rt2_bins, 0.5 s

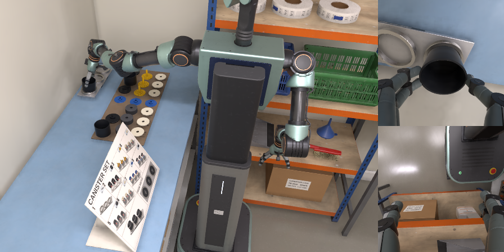R 149 -259 686, 1 0 -100, 0 100 0, 126, tips 0 -75 146, 12 74 147, -12 74 147. L 351 824 936, -2 35 -94, -99 -14 -3, 70, tips 0 48 145, 12 -40 146, -12 -39 147. Base. Camera -1202 19 2070, 74 11 -66, 17 -98 3

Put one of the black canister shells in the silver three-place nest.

0 128 128 128 128 128 128 0 128 128 128 128 128 128 128 128 128 127 132 117 111 125 128 145 128 130 128 128 127 128 128 126 128 128 128 128
